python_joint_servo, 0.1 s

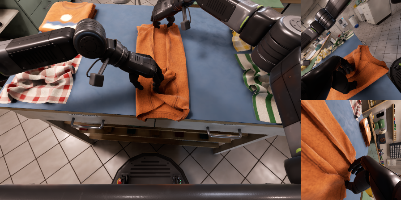R joints 91 16 -85 51 95 -48 -63, 715 -60 886, 48 -13 -87, 13 99 -8, 29, tips 14 25 124, 21 69 125, 4 69 125, -13 69 122, -28 71 109. L joints 84 41 -82 117 95 -51 -19, 380 9 891, 0 -13 -99, -1 99 -13, 30, tips 15 -24 124, 21 -70 125, 4 -70 125, -13 -70 122, -28 -72 109. Torso joints 229. Base. Head 0 56. Camera 113 0 1297, 47 0 -88, 0 -100 0
right.servo_j([1.583, 0.278, -1.491, 0.884, 1.657, -0.842, -1.104])
right.gripper.move(0.029)
right.move_thumb(0.014, 0.025, 0.124)
right.move_index(0.021, 0.069, 0.125)
right.move_middle(0.004, 0.069, 0.125)
right.move_ring(-0.013, 0.069, 0.122)
right.move_little(-0.028, 0.071, 0.109)
left.servo_j([1.467, 0.718, -1.438, 2.040, 1.660, -0.893, -0.331])
left.gripper.move(0.030)
left.move_thumb(0.015, -0.024, 0.124)
left.move_index(0.021, -0.070, 0.125)
left.move_middle(0.004, -0.070, 0.125)
left.move_ring(-0.013, -0.070, 0.122)
left.move_little(-0.028, -0.072, 0.109)
torso.move(0.229)
base.move(0.000, 0.000, 0.000)
head.move(-0.002, 0.979)

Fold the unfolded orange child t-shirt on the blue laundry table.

right.servo_j([1.576, 0.255, -1.480, 0.869, 1.663, -0.835, -1.111])
right.gripper.move(0.030)
right.move_thumb(0.015, 0.025, 0.124)
left.servo_j([1.487, 0.747, -1.454, 2.047, 1.682, -0.898, -0.355])
left.gripper.move(0.032)
head.move(0.000, 0.978)
